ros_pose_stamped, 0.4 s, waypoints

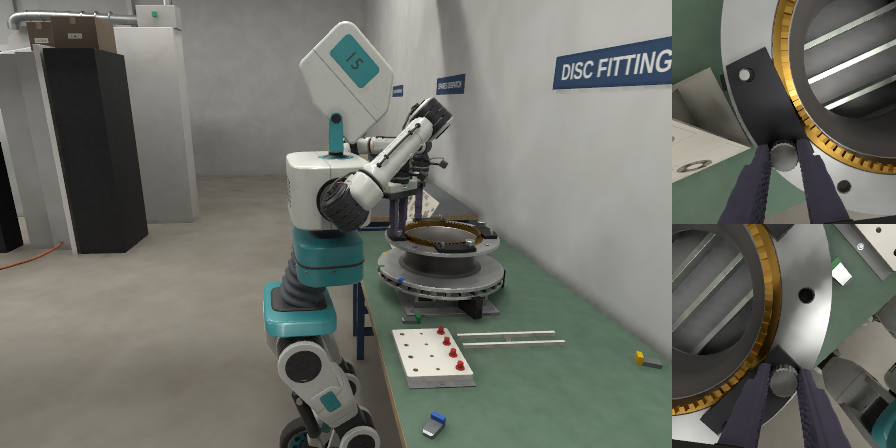R 298 118 246, 0 0 -100, -86 -51 0, 28. L 440 306 247, 0 0 -100, -40 -92 0, 28. Base. Camera -134 -1180 665, 16 95 -28, 99 -17 -1
right_pose: {position: {x: 0.2984, y: 0.1176, z: 0.2459}, orientation: {x: -0.868, y: 0.497, z: 0.000, w: 0.001}}
right_gripper: {position: 0.0282}
left_pose: {position: {x: 0.4397, y: 0.3055, z: 0.2472}, orientation: {x: -0.979, y: 0.202, z: 0.000, w: 0.001}}
left_gripper: {position: 0.0278}
base: {forward: 0.0000, left: 0.0000, turn_left: 0.000}

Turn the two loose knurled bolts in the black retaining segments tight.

right_pose: {position: {x: 0.2985, y: 0.1176, z: 0.2460}, orientation: {x: -0.863, y: 0.505, z: 0.000, w: 0.001}}
right_gripper: {position: 0.0392}
left_pose: {position: {x: 0.4397, y: 0.3057, z: 0.2474}, orientation: {x: -0.978, y: 0.210, z: 0.000, w: 0.001}}
left_gripper: {position: 0.0388}
